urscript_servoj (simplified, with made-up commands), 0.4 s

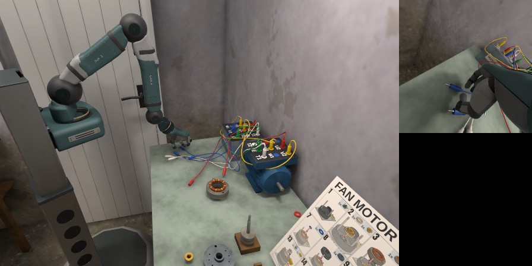R joints 23 49 132 -38 0, 458 -151 20, 0 0 -100, 92 -39 0, 8, tips 18 31 106, 18 64 108, 6 44 74. Torso joints 754. Base. Camera -112 -967 657, 56 67 -49, 75 -66 -3
servoj([0.3976, 0.8533, 2.3046, -0.6653, 0.0000])
rq_move(233)
set_thumb([0.018, 0.031, 0.106])
set_index([0.018, 0.064, 0.108])
set_middle([0.006, 0.044, 0.074])
set_torso([0.754])
set_base([0.000, 0.000, 0.0000])

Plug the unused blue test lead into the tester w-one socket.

servoj([0.3709, 0.9336, 2.2443, -0.6840, 0.0003])
set_thumb([0.017, 0.031, 0.106])
set_index([0.018, 0.064, 0.107])
set_base([0.000, 0.000, -0.0002])
